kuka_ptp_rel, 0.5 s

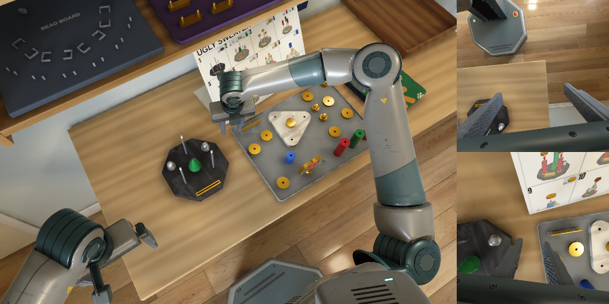R joints 119 24 -123 94 -68 69 79, 650 -142 91, 8 -3 -100, -35 -94 0, 43. L joints 152 54 -115 119 -48 98 -120, 405 298 312, 0 0 -100, 0 100 0, 128. Torso joints 556. Base. Camera 204 151 1054, 36 -22 -91, -55 -84 -1

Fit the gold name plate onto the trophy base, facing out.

R: PTP_REL {A1 -0.57, A2 3.83, A3 -2.38, A4 -1.72, A5 2.35, A6 0.90, A7 31.29}
L: PTP_REL {A1 -0.03, A2 0.06, A3 -0.02, A4 0.08, A5 -0.05, A6 -0.05, A7 0.02}
